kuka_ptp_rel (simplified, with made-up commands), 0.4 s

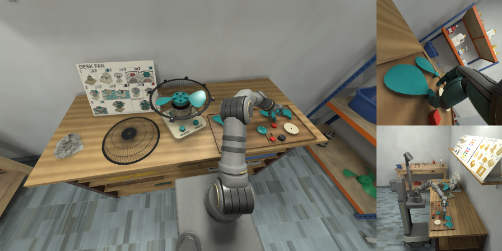R joints 7 50 -42 83 -40 36 84, 428 -437 49, -19 -35 -92, 5 -94 35, 17, tips 13 18 104, 13 61 106, 5 36 63. Torso joints 493. Base. Head -9 53. Camera 14 147 607, 60 -9 -79, -15 -99 0

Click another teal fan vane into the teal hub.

PTP_REL {A1 -0.09, A2 1.02, A3 -0.13, A4 0.09, A5 0.00, A6 -0.61, A7 0.91}
GRIP(17.6)
